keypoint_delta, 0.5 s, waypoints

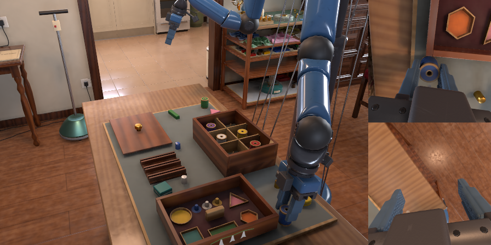R -76 414 1538, -33 94 3, 9 0 100, 94. L 243 595 590, -13 99 -4, -31 0 95, 33. Base. Camera 1436, -1 50 87, 100 2 0

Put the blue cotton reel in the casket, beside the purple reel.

R500500500 L495428523503501495498501505 B500500500
